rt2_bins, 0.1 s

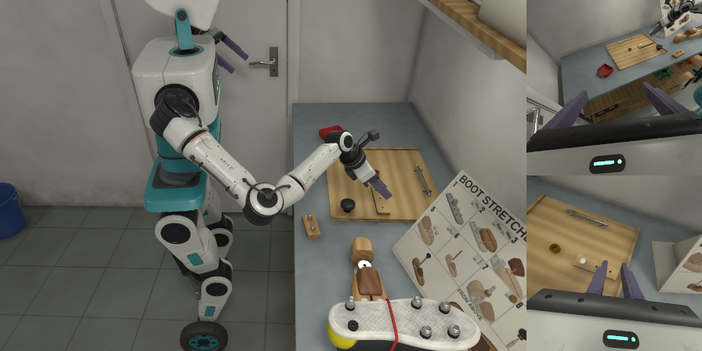R 645 -199 98, 63 6 -77, 10 -99 1, 31. L 204 377 321, 74 -32 -59, -40 -91 -2, 128. Base. Camera 248 -1067 843, 2 80 -60, 100 -5 -4

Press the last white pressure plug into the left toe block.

0 130 145 125 128 128 139 185 128 128 128 128 128 128 0 128 128 128
